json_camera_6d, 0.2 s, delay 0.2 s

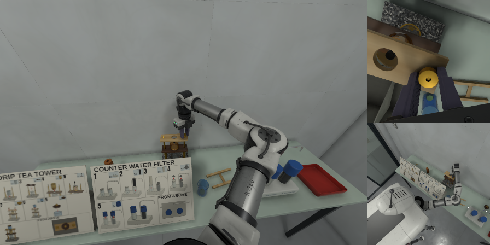R 5 71 699, 0 83 56, 80 -34 50, 25. Base. Camera 701, 0 -82 -57
{"arm": {"position": [0.005, 0.071, 0.699], "rotation": [-0.605, -0.448, 0.659, 0.797, -0.343, 0.498], "gripper": 0.025}, "base": [0.000, 0.000, 0.000]}

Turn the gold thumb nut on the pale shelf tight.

{"arm": {"position": [0.006, 0.070, 0.699], "rotation": [-0.582, -0.461, 0.670, 0.813, -0.334, 0.476], "gripper": 0.036}, "base": [0.000, 0.000, 0.000]}
